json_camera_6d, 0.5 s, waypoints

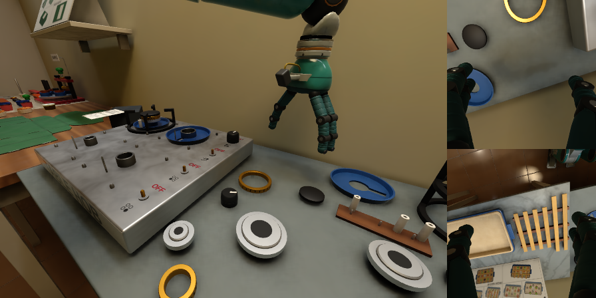R 399 103 -293, 0 90 44, -71 -31 64, 126, tips 0 -75 146, 12 74 147, -12 74 147. L 163 -36 394, -1 90 44, -50 -39 78, 126, tips 0 74 145, 12 -72 147, -12 -72 147. Base. Head 45 26. Camera 238, 0 -90 -44
{"right": {"position": [0.399, 0.103, -0.293], "rotation": [-0.707, 0.313, -0.634, -0.707, -0.311, 0.635], "gripper": 0.126, "thumb": [0.000, -0.075, 0.146], "index": [0.012, 0.074, 0.147], "middle": [-0.012, 0.074, 0.147]}, "left": {"position": [0.163, -0.036, 0.394], "rotation": [-0.869, 0.209, -0.449, -0.495, -0.387, 0.778], "gripper": 0.126, "thumb": [0.000, 0.074, 0.145], "index": [0.012, -0.072, 0.147], "middle": [-0.012, -0.072, 0.147]}, "base": [0.000, 0.000, 0.000], "head": [0.787, 0.453]}

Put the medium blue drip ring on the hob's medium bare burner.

{"right": {"position": [0.399, 0.103, -0.293], "rotation": [-0.707, 0.313, -0.633, -0.707, -0.313, 0.635], "gripper": 0.126, "thumb": [0.000, -0.075, 0.146], "index": [0.012, 0.074, 0.147], "middle": [-0.012, 0.074, 0.147]}, "left": {"position": [0.280, 0.030, 0.362], "rotation": [-0.902, 0.186, -0.390, -0.432, -0.397, 0.810], "gripper": 0.126, "thumb": [0.000, 0.074, 0.146], "index": [0.012, -0.071, 0.147], "middle": [-0.012, -0.071, 0.147]}, "base": [0.000, 0.000, 0.000], "head": [0.784, 0.453]}
